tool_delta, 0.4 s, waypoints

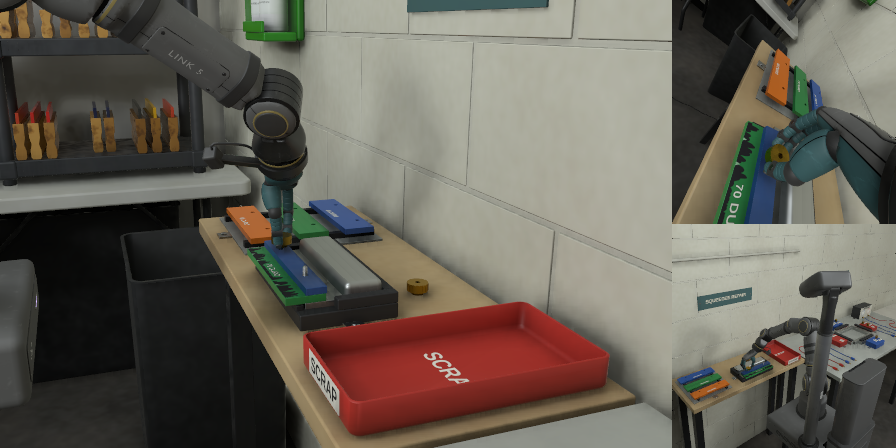R -76 276 911, 1 100 -1, 6 1 100, 19, tips 13 23 104, 20 53 105, 5 55 105. Base. Camera 342, 0 27 96, 100 0 0

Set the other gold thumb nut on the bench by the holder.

R498499499499500387485t501522493i498489496m500491497 B500500500
